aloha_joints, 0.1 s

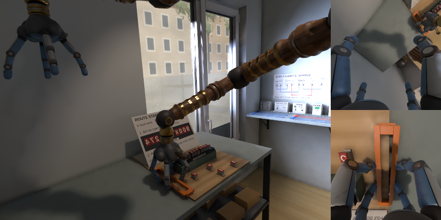R joints 26 73 -112 94 70 -71 31, 621 -32 27, 0 0 -100, 72 69 0, 78, tips 0 -50 179, 49 2 179, 1 48 178, -52 0 179. L joints -31 108 84 80 -106 -98 40, 763 341 534, 0 0 -100, 0 -100 0, 195, tips 0 110 179, 110 0 179, 0 -110 179, -110 0 179. Torso joints 453. Base. Camera 43 412 483, 78 -60 -18, -62 -78 -8
[-0.550, 1.877, 1.473, 1.390, -1.855, -1.715, 0.695, 1.00, 0.000, 0.110, 0.179, 0.110, 0.000, 0.179, 0.000, -0.110, 0.179, -0.110, 0.000, 0.179, 0.457, 1.270, -1.950, 1.646, 1.216, -1.233, 0.546, 0.40, 0.000, -0.050, 0.179, 0.049, 0.002, 0.179, 0.001, 0.048, 0.178, -0.052, 0.000, 0.179, 0.453, 0.000, 0.000, 0.000]

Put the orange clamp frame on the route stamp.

[-0.550, 1.877, 1.473, 1.390, -1.855, -1.715, 0.694, 1.00, 0.000, 0.110, 0.179, 0.110, 0.000, 0.179, 0.000, -0.110, 0.179, -0.110, 0.000, 0.179, 0.461, 1.273, -1.945, 1.651, 1.221, -1.236, 0.544, 0.32, 0.000, -0.038, 0.176, 0.032, -0.001, 0.174, -0.001, 0.032, 0.173, -0.036, 0.000, 0.174, 0.453, 0.000, 0.000, 0.000]
